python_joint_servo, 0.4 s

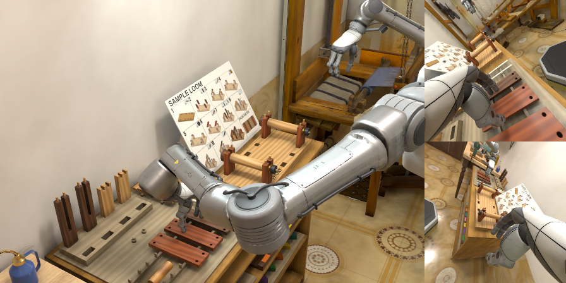R joints 50 54 -25 96 97 -89 -40, 648 -268 1003, 0 0 -100, 12 99 0, 43, tips 14 21 134, 25 80 136, 7 80 135, -11 43 71. L joints -4 78 -5 99 112 -65 -69, 452 540 826, 1 -2 -100, -39 92 -3, 55, tips 13 -15 134, 25 -86 135, 6 -86 135, -11 -43 71. Torso joints 708. Base. Camera -424 1069 1678, 71 -49 -51, -58 -82 -2
right.servo_j([0.873, 0.941, -0.429, 1.675, 1.701, -1.546, -0.694])
right.gripper.move(0.043)
right.move_thumb(0.014, 0.021, 0.134)
right.move_index(0.025, 0.080, 0.136)
right.move_middle(0.007, 0.080, 0.135)
right.move_ring(-0.011, 0.043, 0.071)
left.servo_j([-0.070, 1.359, -0.083, 1.721, 1.959, -1.140, -1.197])
left.gripper.move(0.055)
left.move_thumb(0.013, -0.015, 0.134)
left.move_index(0.025, -0.086, 0.135)
left.move_middle(0.006, -0.086, 0.135)
left.move_ring(-0.011, -0.043, 0.071)
torso.move(0.708)
base.move(0.000, 0.000, 0.000)

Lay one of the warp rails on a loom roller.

left.servo_j([-0.047, 1.292, -0.127, 1.665, 1.923, -1.141, -1.250])
left.move_thumb(0.012, -0.015, 0.134)
left.move_middle(0.007, -0.087, 0.136)
